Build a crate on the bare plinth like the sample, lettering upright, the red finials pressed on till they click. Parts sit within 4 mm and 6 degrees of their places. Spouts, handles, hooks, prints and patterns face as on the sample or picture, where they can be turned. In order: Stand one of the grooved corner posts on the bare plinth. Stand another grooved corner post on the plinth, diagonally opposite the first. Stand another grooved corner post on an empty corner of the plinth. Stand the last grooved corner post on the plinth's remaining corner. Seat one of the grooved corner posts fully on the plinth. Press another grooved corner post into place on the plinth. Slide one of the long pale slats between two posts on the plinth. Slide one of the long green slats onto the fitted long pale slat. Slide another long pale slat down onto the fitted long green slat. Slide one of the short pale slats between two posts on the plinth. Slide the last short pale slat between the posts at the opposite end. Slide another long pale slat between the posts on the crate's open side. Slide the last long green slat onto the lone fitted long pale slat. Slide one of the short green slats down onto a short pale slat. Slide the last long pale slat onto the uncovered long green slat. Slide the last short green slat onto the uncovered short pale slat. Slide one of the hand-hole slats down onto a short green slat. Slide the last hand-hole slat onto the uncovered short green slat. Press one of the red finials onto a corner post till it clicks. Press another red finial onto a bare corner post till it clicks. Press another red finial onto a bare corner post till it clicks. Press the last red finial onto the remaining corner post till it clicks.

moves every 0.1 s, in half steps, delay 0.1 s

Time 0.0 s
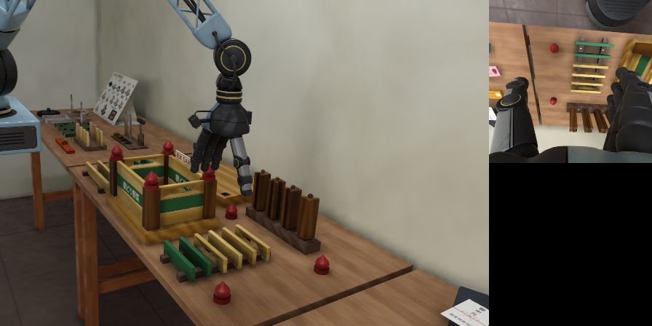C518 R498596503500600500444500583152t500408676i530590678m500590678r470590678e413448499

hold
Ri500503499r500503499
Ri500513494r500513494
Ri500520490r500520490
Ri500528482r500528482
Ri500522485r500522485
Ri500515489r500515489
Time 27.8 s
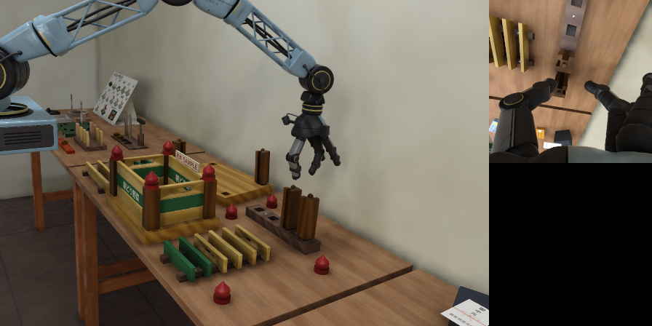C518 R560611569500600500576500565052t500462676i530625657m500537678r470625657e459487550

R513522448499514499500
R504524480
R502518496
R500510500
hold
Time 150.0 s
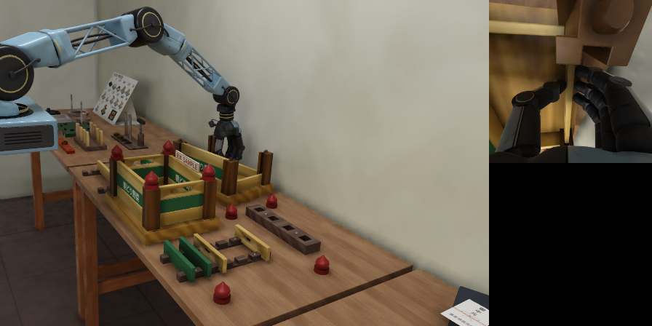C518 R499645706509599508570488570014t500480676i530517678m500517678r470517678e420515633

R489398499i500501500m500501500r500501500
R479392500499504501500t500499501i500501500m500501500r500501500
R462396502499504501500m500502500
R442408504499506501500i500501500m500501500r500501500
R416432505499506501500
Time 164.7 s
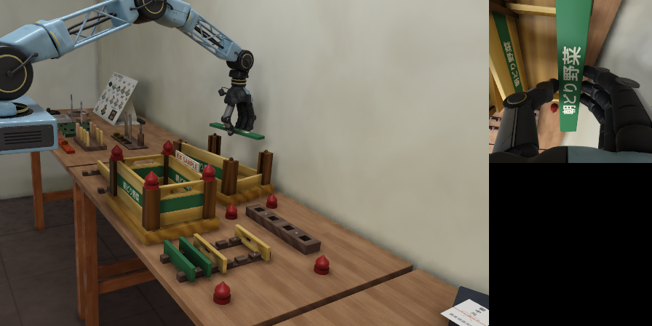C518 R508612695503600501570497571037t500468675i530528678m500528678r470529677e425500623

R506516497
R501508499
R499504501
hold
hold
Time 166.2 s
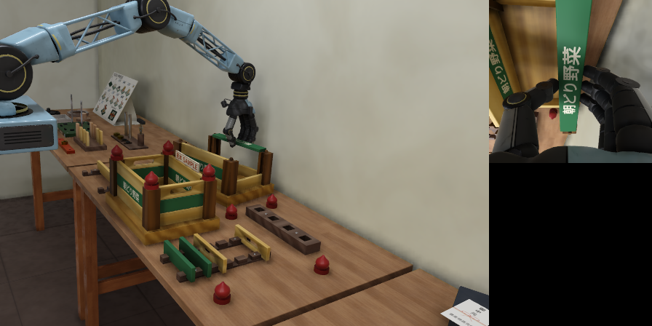C518 R509623694503600502571496570039t500467676i530529679m500530678r470530678e427507624

Rm500501500r500501500
Rt500497500i500503500m500503500r500503500
Rt500495500i500507500m500506500r500506500
Rt500494500m500505500r500505500
Rt500497500r500503500
Rt500499500i500501499
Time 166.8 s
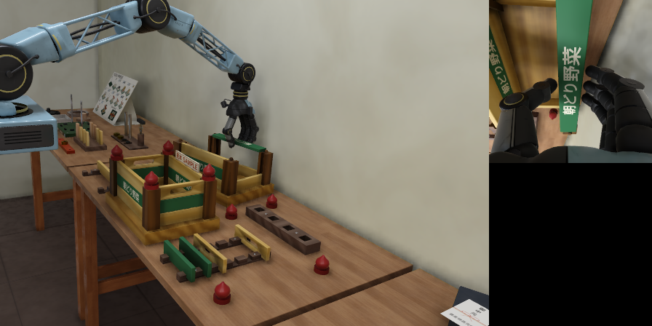C518 R509624694503600502571496570050t500462676i530536679m500535678r470536678e427507624

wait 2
R500492500
R500482500
R500470500
R499464499501500499500
R496464498504500496500
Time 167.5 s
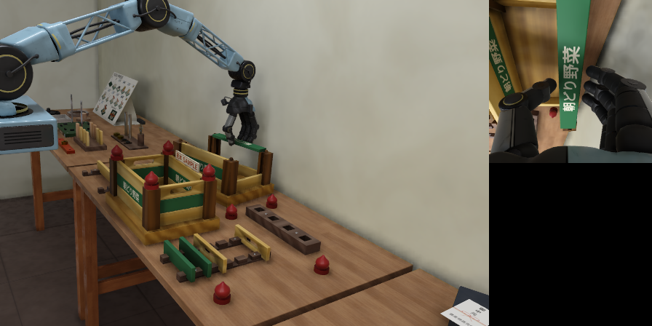C518 R509620694503600502571496570051t500461676i530536678m500536678r470536678e427505623

R492466500510500491500t500501500i500499500m500498500r500499500
R486472502518500484500t500505500i500495500m500495500r500495500
R480474502524500476500t500508500i500492500m500491500r500492500e449408482
R473482500527500470500t500511500i500489500m500489500r500489500e438410485
R470490500530500468500t500502500i500499500m500499500r500499500e446420482
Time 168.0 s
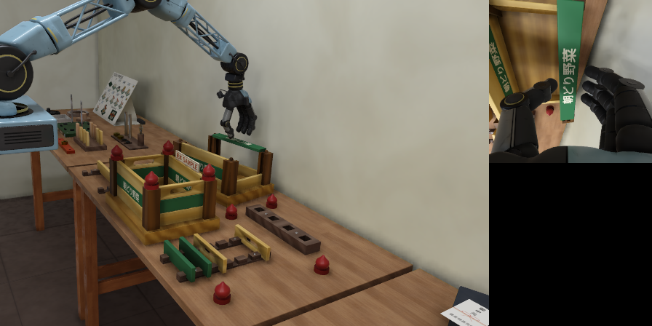C518 R507613695514598514570480568044t500465676i530532678m500532678r470532678e420489620

R472496501531498469500t500510498i500495499m500495499r500495499
R472500501531498469500t500501500i500499500m500498500r500498500
R472502501530500468500t500504500i500496500m500496500r500496500
R470506503531500469500t500502501i500497501r500497501
R471508504530500470500t500507498i500497499m500497499r500497499
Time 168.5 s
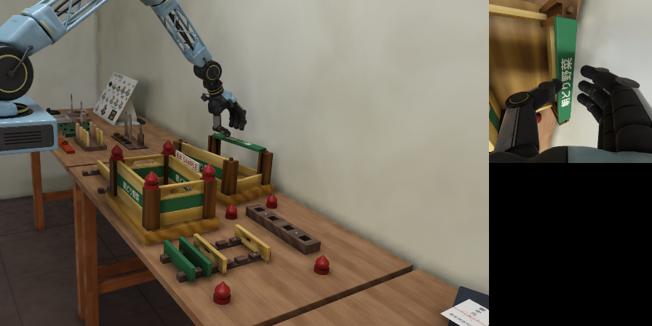C518 R501611695540583538559445559029t500472675i530526678m500525678r470525678e412473613

R479510500531500469500t500499500i500501500m500500501r500500501e531504480
R474512504533500468500t500500501i500499500m500499500r500499500e517518504
R470514505533498468500t500505499i500497500m500497499r500497499e509532525
R470518505531498469500t500500501i500499501m500499500r500499500
R476520506527498473500
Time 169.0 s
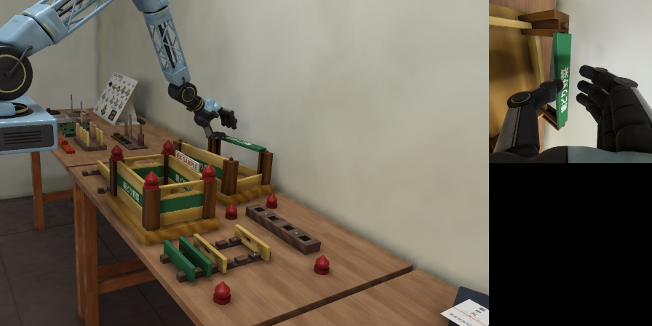C518 R494613697559556557540417540024t500475675i530523678m500523678r470523678e416474611

R480528505522500480500
R487530504515500487500
R494530500
R501524501
R503518500
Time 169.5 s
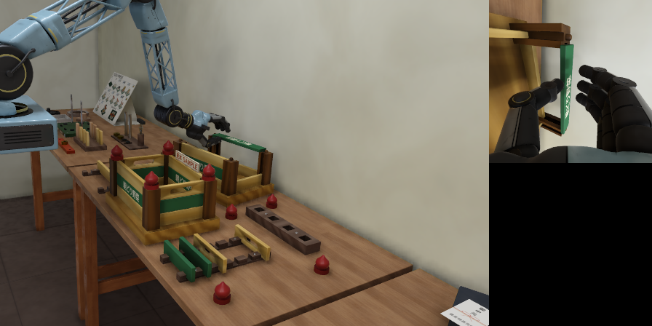C518 R489619698566537565525407526024t500475676i530523678m500523678r470523678e419486618

R501510501
R499506499
hold
hold
hold
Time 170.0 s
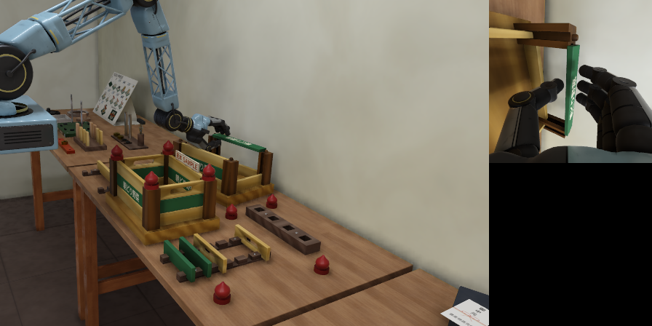C518 R489622698566536565525407526024t500475676i530523678m500523678r470523678e420488620

R507504507
R515508516
R521512524
R523512525
R519508518
R512506511
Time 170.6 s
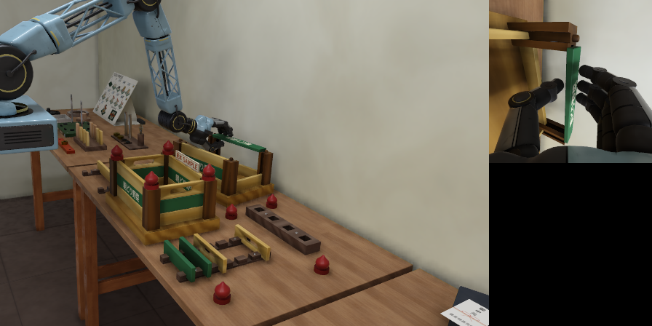C518 R493624702566537565525407526024t500475676i530523678m500523678r470523678e421492621

R507500505
R501500501
hold
Rt500504500i500496500m500496500r500496500
Rt500505500i500494500m500495500r500495500
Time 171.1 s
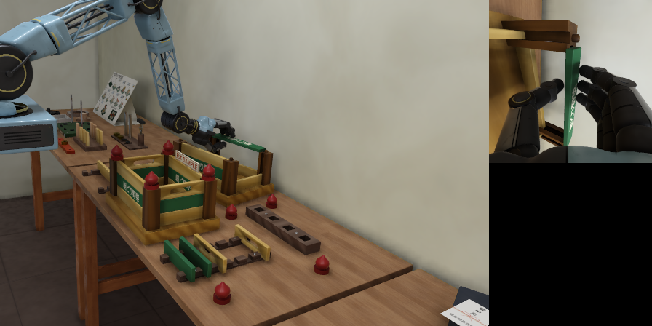C518 R494625704566537565525407526024t500475676i530523678m500523678r470523678e422493621

Rt500505500m500495500r500495500
Rt500505500i500494500m500495500r500495500
Rt500505500i500499500m500499500r500494500
Rt500505500r500499499
Rt500505498i500496498m500496498r500497498
Rt500513494i500490496m500491496r500492496
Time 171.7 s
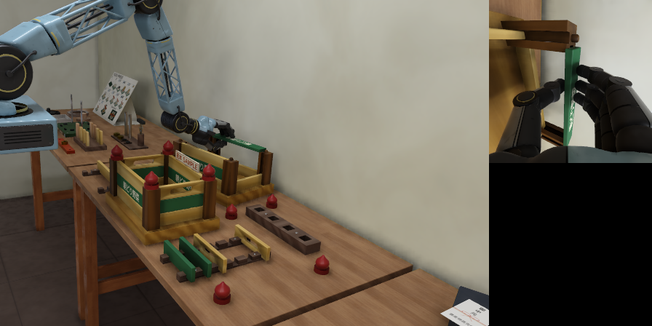C518 R494624704566536565525407526014t500481676i530519679m500519679r470518679e422493621

Rt500521490i500485495m500486495r500486495
Rt500522489i500485494m500486495r500486495
Rm500486495r500486495
Ri500485494
Rt500519491m500485495
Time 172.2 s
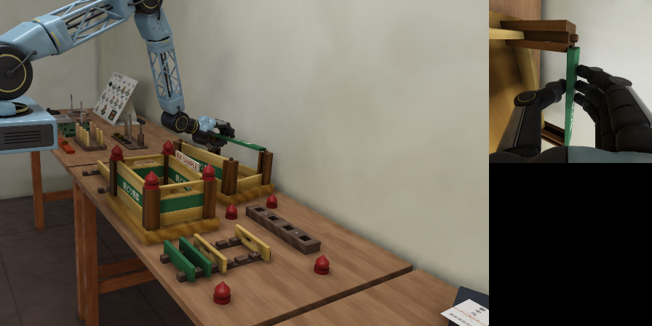C518 R495624704566536566525407526008t500485674i530517678m500517678r470517678e422493621

hold
hold
R499492499
R499480499
R500466500
R500458500
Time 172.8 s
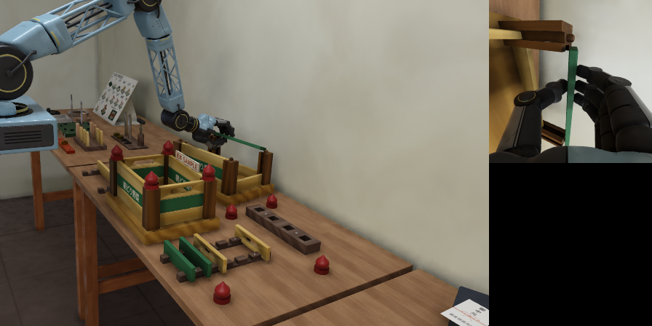C518 R494622704566536565525407526007t500485674i530516678m500516678r470516678e421491621

R501464501496500504500
R501474501490500509500
R501480501481500517500
R504480502475500526500
R504478502470500530500e479452476
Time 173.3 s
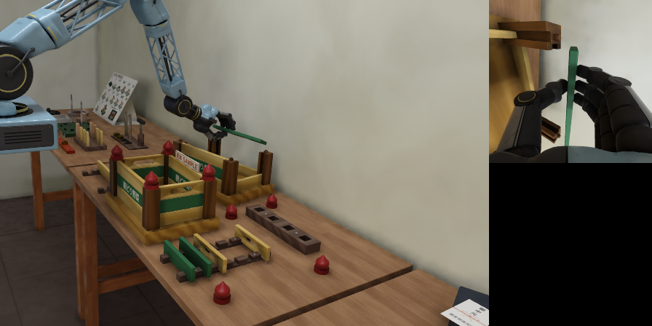C518 R495614704561551560536414536007t500485674i530516678m500516678r470515678e417479616

R504482502469500531500e471462489
R501484504467500532500e459474508
R503484506469500531500
R503484506469500531500
R505484506469500531500
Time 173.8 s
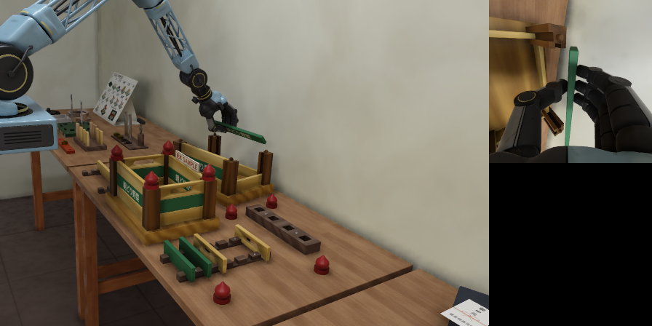C518 R495611705545577545554436555007t500485674i530516678m500516678r470515678e410474615

R504484507470500530500e483526532
R507486507467500529500e512538522
R511488506466500531500e539550513
R514494506466502531500e552566515
R511506506469502531500e553586523
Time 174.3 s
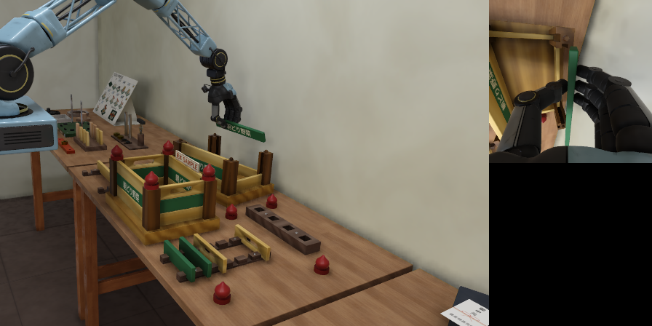C518 R496608706522595521567470568007t500485674i530516678m500516678r470515678e409481622

R507512505473500527500
R504516502479500522500
R501518499488500514500
R501524499494500505500
R501524499
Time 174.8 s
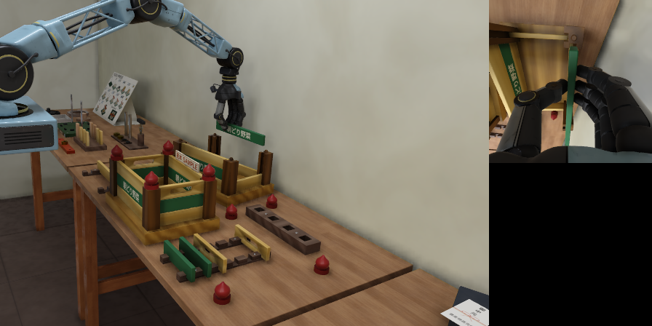C518 R497611706503600502571496570007t500485674i530516678m500516678r470516678e419500627

R500520500
R500512500
hold
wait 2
R500500500
R500502500499500499500
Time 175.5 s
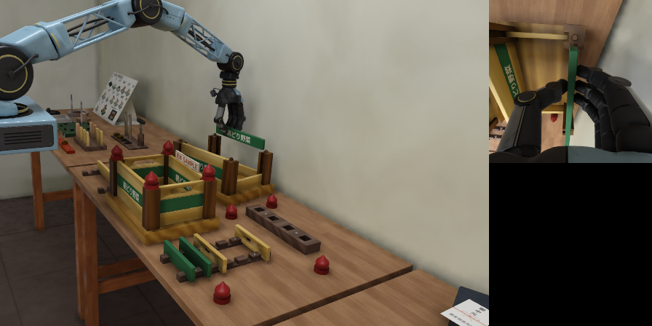C518 R497615707503600502571496570007t500485674i530516678m500516678r470516678e420503628

R501504501497500497500
R500506503496500496500t500518492m500486494
R500510503
R501512501
R501522499499500499500
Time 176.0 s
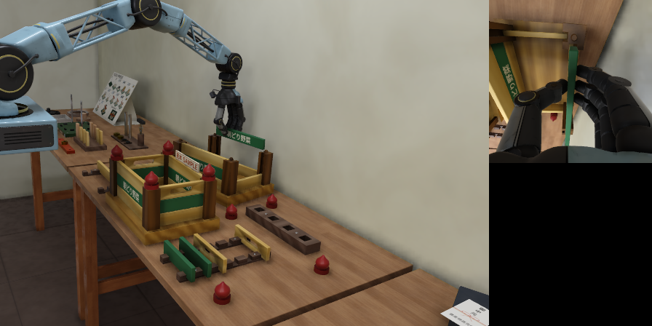C518 R497616707505600500571496570007t500485674i530516678m500516678r470516678e419505629

R500532500
R497526500
hold
hold
hold
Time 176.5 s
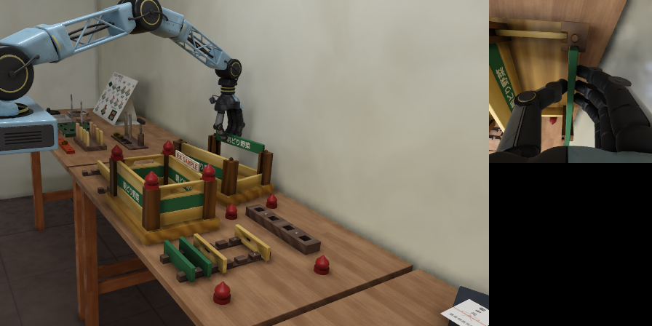C518 R497622707506600499571496571007t500485674i530516678m500516678r470516678e420508630

hold
R500500500
R500500500
hold
hold
hold
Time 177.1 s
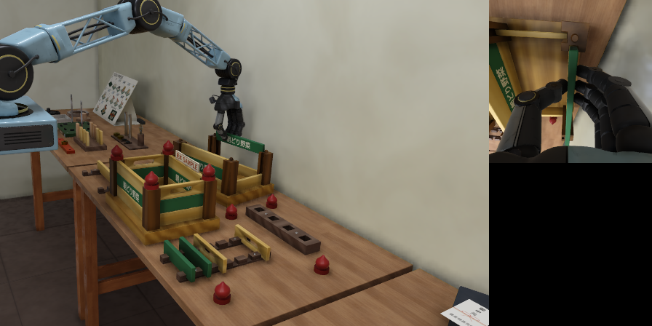C518 R497622707506600500571496571007t500485674i530516678m500516678r470516678e420508630

R500510500
R500528500
R500554500
R500572500
R500572500
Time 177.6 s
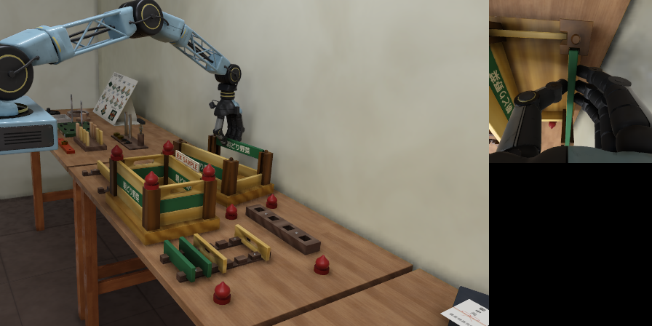C518 R497629707506600499571496571007t500485674i530516678m500516678r470516678e421511631

R500558500t500517492m500485493r500487495
R500536500
R499522499t500513494i500490496m500489495r500490496
Rt500505499i500497499m500496499r500497499
R499506499t500501500i500501500m500501500r500501500
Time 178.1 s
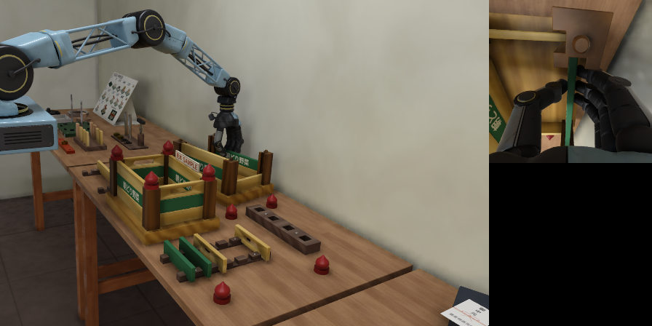C518 R497640707506600500571496571007t500485674i530515678m500515677r470515677e422520632

Rt500499500r500501500
Ri500501500m500501500r500501500
Rt500499499i500501500m500501500r500501500
Rt500498499i500503500m500503500r500503500
Rt500497499i500504500m500504500r500504500
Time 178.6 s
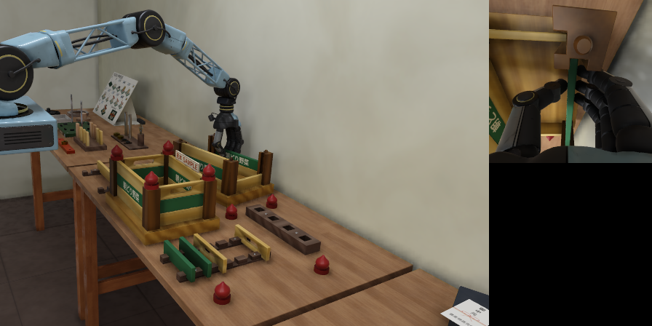C518 R497641707506600500571496571012t500482674i530518678m500518678r470518678e422520633

Rt500497500i500503500r500503500
Rt500497501
Rt500497501
Rt500497501
hold
Rt500498501
Rr500501500
R500496500t500500501i500499500m500498500r500499500
R500486500t500501500m500499500
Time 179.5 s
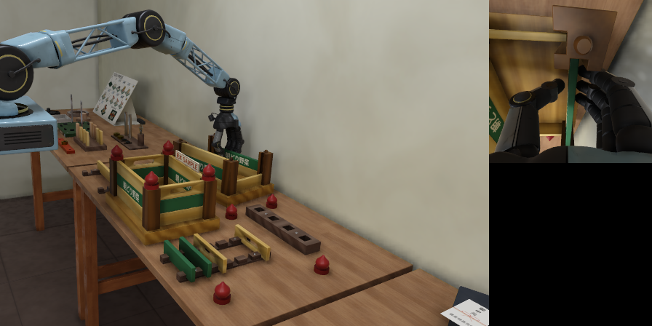C518 R497641707506600500571496571021t500477676i530521678m500521678r470521678e422520633

R500470500t500505498i500497499m500497499r500497499
R500444494t500501500i500499500m500499500r500501500
R498424483t500503499i500499500m500498500r500499500
R494418457t500499501i500500501m500500501r500500501
R490426429500502500500
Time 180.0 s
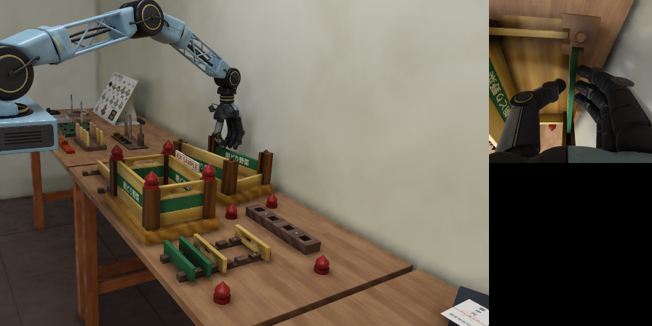C518 R497629705506600500571496571016t500479675i530519678m500519678r470520678e421512631

R488440406m500501500
R487452396501504501500
R486462392
R485468390499504501500
R483474389e481424452
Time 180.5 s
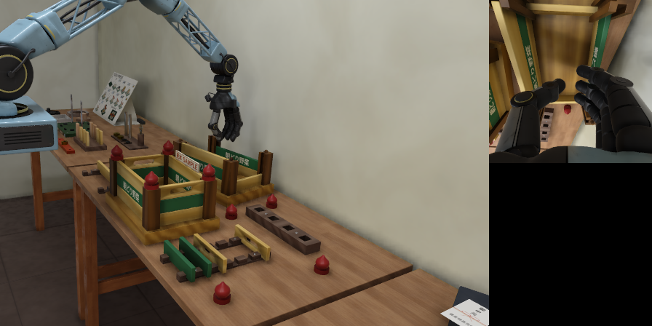C518 R494615681506600501572495569018t500478676i530519679m500519678r470520678e417484618

R485476387499504501500
R485478387
R486480386500502500500
R486484386500504500500
R485486387
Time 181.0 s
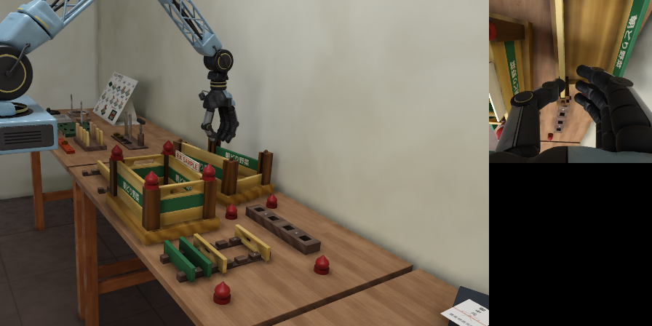C518 R489610652507600502574494567018t500478676i530519678m500520678r470519678e413465604

R486486386499504501500
R486486386
R485488387500504500500
R485490387
R483492386500504500500
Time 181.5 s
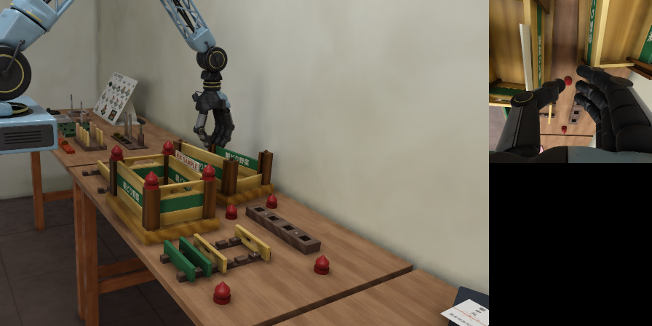C518 R485607623507600502576493564018t500478676i530519678m500520678r470519678e411453588

R485492384
R486494386499504501500
R486494386
R485496387501504501500
R483498386
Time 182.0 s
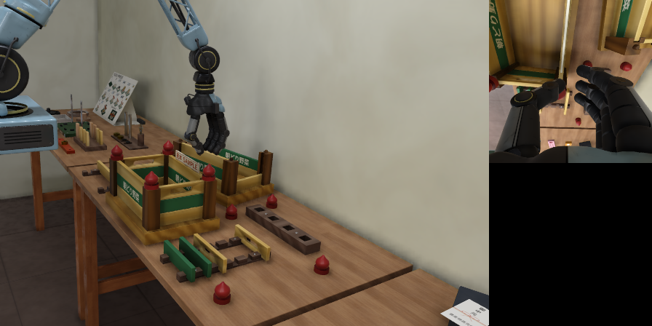C518 R481605593507600502578493562018t500478676i530519678m500520678r470519678e410444572

R485502384500504500500
R485506387
R485510387500504500500
R486514386
R486520386500504500500e514500447
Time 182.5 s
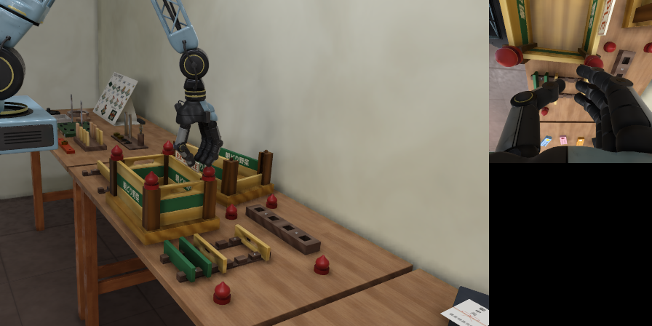C518 R477606564507600503580492560018t500478676i530519678m500520678r470519678e411440556

R486524389
R483532391500504500500
R487538393500504500500
R487552399
R488562406500502500500
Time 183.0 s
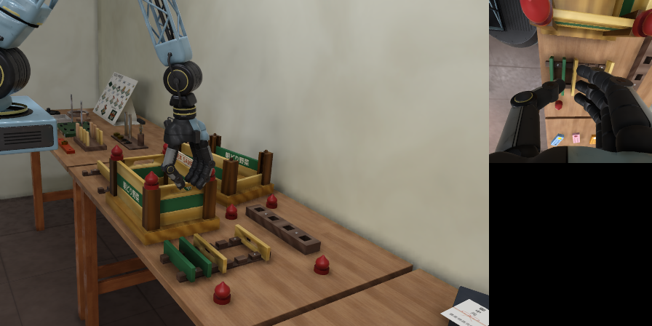C518 R473614535507600504582492557018t500478676i530519678m500520678r470519678e416441539

R489576419500504500500
R491586430
R493594450500504500500
R495594467
R497580484501502499500
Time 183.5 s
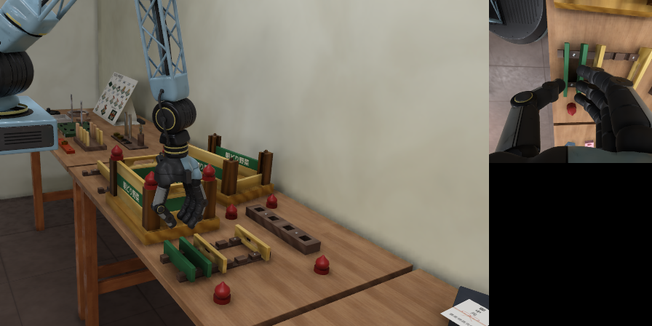C518 R470636518507600504583492555018t500478676i530519678m500520678r470519678e433453520

R499560493
R499538499
R499522501
hold
R500502500
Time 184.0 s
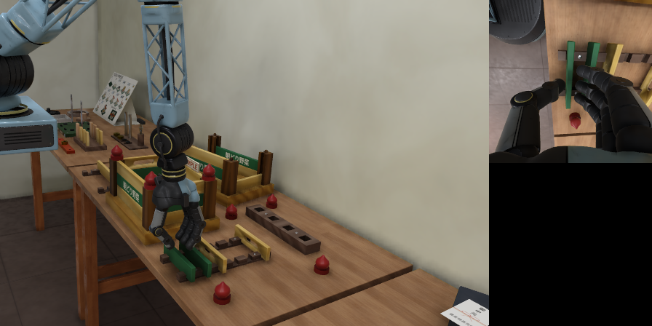C518 R470648516507600504583492555018t500478676i530519678m500520678r470519678e443465512

hold
hold
R500510500
R500522500
R500534500
R501538501
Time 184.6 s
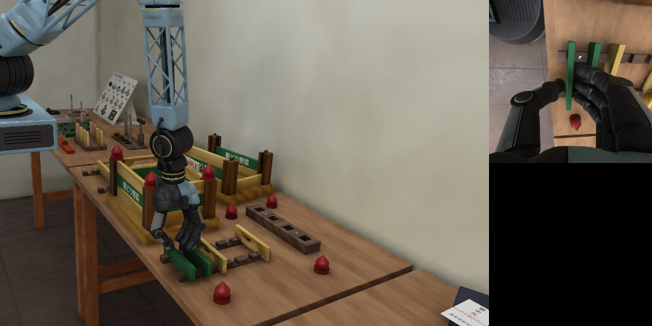C518 R470650516507600504583492555018t500478676i530519678m500520678r470519678e445467511

R500532500
R500518500
R500508500
hold
hold
